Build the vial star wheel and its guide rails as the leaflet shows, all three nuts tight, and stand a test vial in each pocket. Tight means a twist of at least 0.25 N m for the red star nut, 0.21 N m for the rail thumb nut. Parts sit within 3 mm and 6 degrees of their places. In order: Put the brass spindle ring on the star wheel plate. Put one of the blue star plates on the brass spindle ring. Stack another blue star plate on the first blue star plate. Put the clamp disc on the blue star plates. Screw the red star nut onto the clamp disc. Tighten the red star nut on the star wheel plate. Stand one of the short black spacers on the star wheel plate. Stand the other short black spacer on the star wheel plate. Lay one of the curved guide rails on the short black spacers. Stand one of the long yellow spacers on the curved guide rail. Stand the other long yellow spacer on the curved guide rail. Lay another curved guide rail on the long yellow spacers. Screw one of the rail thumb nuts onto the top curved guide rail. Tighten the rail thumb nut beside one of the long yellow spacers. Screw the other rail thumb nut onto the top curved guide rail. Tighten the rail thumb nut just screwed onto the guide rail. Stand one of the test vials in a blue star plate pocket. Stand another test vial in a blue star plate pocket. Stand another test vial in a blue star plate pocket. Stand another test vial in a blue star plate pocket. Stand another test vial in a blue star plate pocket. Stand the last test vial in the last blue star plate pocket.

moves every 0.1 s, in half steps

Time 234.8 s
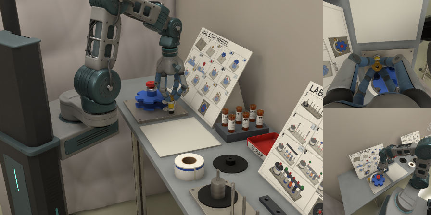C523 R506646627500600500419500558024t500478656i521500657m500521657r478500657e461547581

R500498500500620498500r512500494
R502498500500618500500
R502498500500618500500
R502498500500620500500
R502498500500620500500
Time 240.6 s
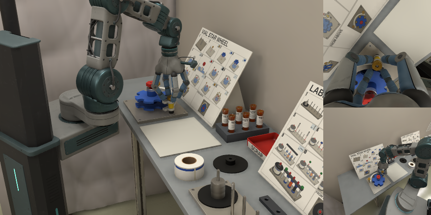C523 R506646627500600500407500462039t500471657i529500657m500529657r471500657e461546581

hold
hold
hold
R500500500500500500500
Rt500504500i495500500m500496500r504500500
hold
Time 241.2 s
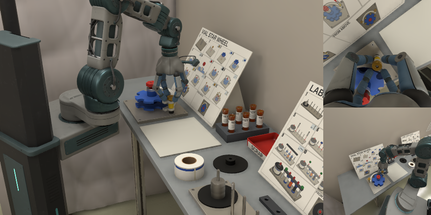C523 R506646627500600500413500451039t500471657i529500657m500529657r471500657e461546581

R500500500500502500500t500504500i495500500r504500500
Rt500504500i495500500m500496500r504500500
R500500500500506500500t500504500i496500500r504500500
R500500500500518500500t500504500m500496500r504500500
R500500500500536500500t500502498i494500497m500496498r505500497
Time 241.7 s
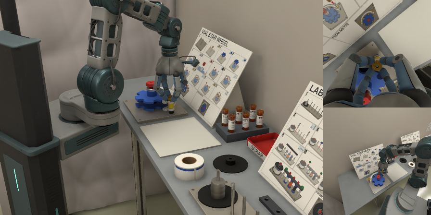C523 R506646627500600500410500457027t500477658i523500658m500523657r477500658e461546581

R500500500500564500500t500508495i484500492m500486493r515500492
R500500500500590500500t500513493i477500488m500479489r522500488e496506500
R500498500500604500500t500514493i477500487m500479488r522500488
R500498500500606500500t500514493i476500486m500478487r523500487
R500498500500606500500r524500487
